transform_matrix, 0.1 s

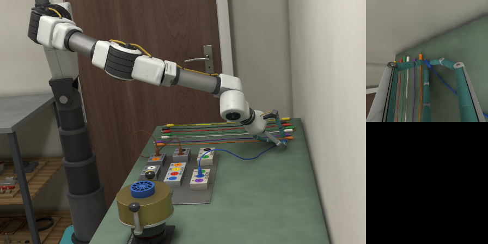R 800 -303 15, 59 49 -64, -49 -41 -77, 20, tips 0 -17 199, 15 7 199, -15 7 199. Base. Camera 517 -1955 664, -3 95 -31, 99 0 -11
matrix: 0.644 -0.489 0.588 0.800 -0.765 -0.413 0.495 -0.303 0.001 -0.768 -0.640 0.015; gripper: 0.020; thumb: 0.000 -0.017 0.199; index: 0.015 0.007 0.199; middle: -0.015 0.007 0.199
base: 0.000 0.000 0.000

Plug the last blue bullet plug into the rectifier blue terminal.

matrix: 0.646 -0.492 0.584 0.800 -0.763 -0.415 0.495 -0.302 -0.001 -0.765 -0.644 0.009; gripper: 0.027; index: 0.016 0.012 0.200; middle: -0.017 0.013 0.201
